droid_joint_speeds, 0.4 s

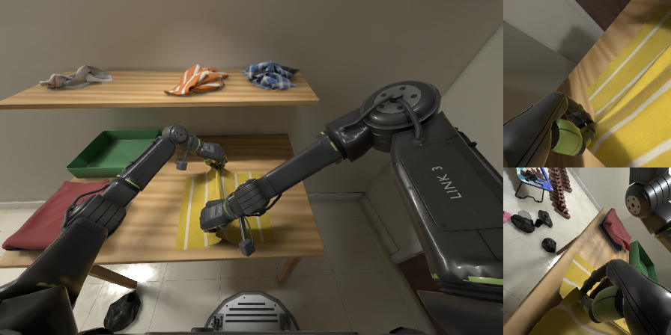R joints 105 6 -125 114 -128 22 -143, 333 104 94, 19 1 -98, -8 100 0, 0, tips 18 45 121, 21 59 125, 2 47 126, -13 47 122, -28 49 109. L joints 56 28 -47 69 79 -70 -64, 602 145 92, 24 2 -97, -12 99 -1, 0, tips 17 -44 121, 21 -59 126, 4 -55 125, -12 -51 122, -27 -53 109. Torso joints 394. Base. Head 0 46. Camera 104 1 604, 69 0 -72, 0 -100 0

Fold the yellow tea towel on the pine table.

[0.20, -0.04, 0.24, 0.18, -0.07, 0.32, 0.18, 1.00, 0.000, 0.000, 0.000, 0.000, 0.000, 0.000, 0.000, 0.000, 0.000, 0.000, 0.000, 0.000, 0.000, 0.000, 0.000, 0.03, 0.18, 0.05, 0.40, -0.07, 0.01, 0.10, 1.00, 0.001, -0.004, -0.002, 0.000, 0.003, -0.001, 0.000, 0.000, 0.000, 0.000, 0.005, 0.000, 0.000, 0.003, 0.000, -0.007, 0.000, 0.000, 0.000, 0.00, 0.00]
